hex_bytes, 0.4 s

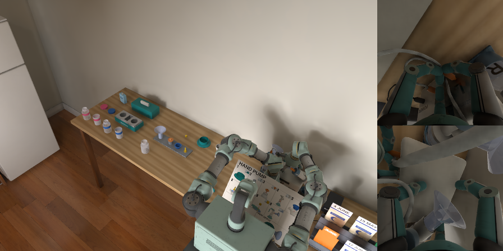R 608 1329 1126, 2 96 28, 77 -20 61, 65, tips 0 -39 143, 36 21 143, -35 20 143. L 500 1424 1057, 8 99 10, -55 -4 83, 0, tips 0 12 133, 2 -1 132, -7 -5 132. Base. Camera 1468, 1 67 75, 100 -1 0

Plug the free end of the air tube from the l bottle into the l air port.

80080080080080080081C8007FC7F38008008008008008007AE83080F7AD71892CCC8800800800800800800800800800800800800
